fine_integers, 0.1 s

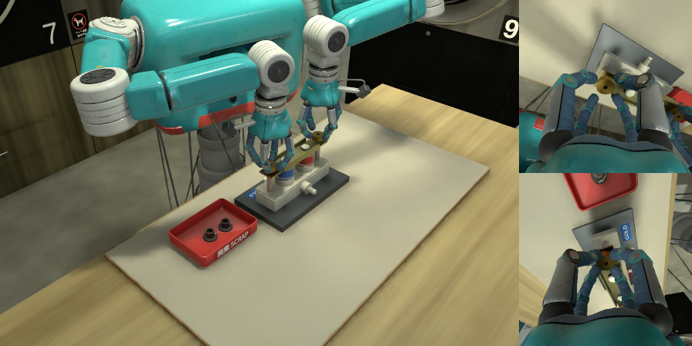R 423 -95 913, 0 0 -100, -67 74 0, 21, tips 0 -16 123, 17 0 123, 0 18 123, -18 0 123. L 381 60 920, 0 0 -100, 100 -6 0, 35, tips 0 25 123, 24 0 123, 0 -24 123, -24 0 123. Base. Camera 1110 -539 1477, -69 42 -58, 52 85 -1
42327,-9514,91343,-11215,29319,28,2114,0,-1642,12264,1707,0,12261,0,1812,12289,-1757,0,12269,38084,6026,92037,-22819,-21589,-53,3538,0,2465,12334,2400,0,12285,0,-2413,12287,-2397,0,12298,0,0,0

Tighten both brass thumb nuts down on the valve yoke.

42319,-9449,91402,-6492,30720,25,660,0,-1342,12164,1207,0,12062,0,1312,12089,-1257,0,12069,38084,5986,91398,-19261,-24799,-42,2654,0,1965,12334,2000,0,12285,0,-2013,12287,-1897,0,12298,-24,0,0
